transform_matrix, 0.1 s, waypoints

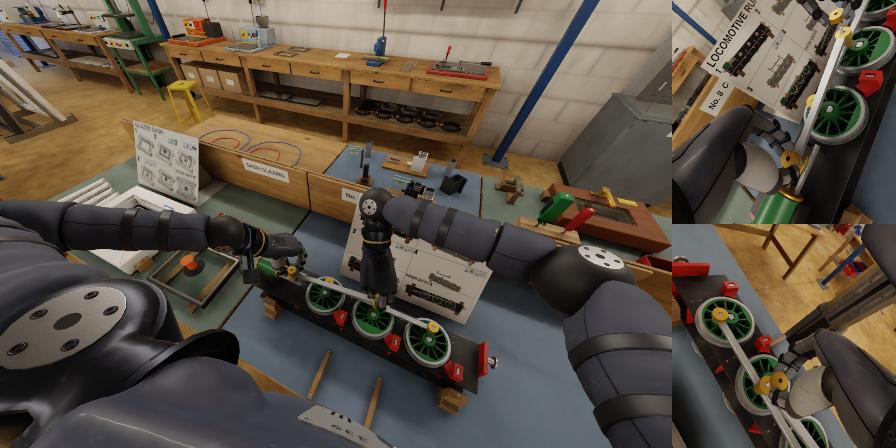R 381 47 207, 1 0 -100, -86 -51 -1, 17, tips 16 30 124, 23 62 125, 5 61 125, -10 43 56, -22 42 51. L 352 284 186, 0 -1 -100, -83 56 0, 17, tips 16 -27 125, 23 -59 126, 6 -60 126, -10 -43 56, -22 -42 51. Base. Camera 121 36 720, 60 30 -74, 45 -89 0
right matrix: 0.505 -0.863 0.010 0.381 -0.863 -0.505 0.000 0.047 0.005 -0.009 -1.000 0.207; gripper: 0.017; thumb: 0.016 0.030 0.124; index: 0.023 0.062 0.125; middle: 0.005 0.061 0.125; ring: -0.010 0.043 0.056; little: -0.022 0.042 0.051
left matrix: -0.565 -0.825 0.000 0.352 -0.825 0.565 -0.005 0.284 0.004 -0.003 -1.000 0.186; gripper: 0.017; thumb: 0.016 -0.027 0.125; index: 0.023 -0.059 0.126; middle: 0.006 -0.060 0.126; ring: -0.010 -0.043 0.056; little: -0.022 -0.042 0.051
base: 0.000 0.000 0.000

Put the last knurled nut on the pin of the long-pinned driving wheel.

right matrix: 0.501 -0.865 0.009 0.381 -0.866 -0.501 0.000 0.046 0.004 -0.008 -1.000 0.195; gripper: 0.003; thumb: 0.016 0.046 0.119; index: 0.023 0.056 0.123; middle: 0.006 0.054 0.122; ring: -0.010 0.042 0.056
left matrix: -0.572 -0.820 0.000 0.352 -0.820 0.572 -0.005 0.285 0.004 -0.003 -1.000 0.187; gripper: 0.003; thumb: 0.017 -0.044 0.121; index: 0.021 -0.047 0.121; middle: 0.006 -0.054 0.123; little: -0.021 -0.041 0.052
base: 0.000 0.000 0.001
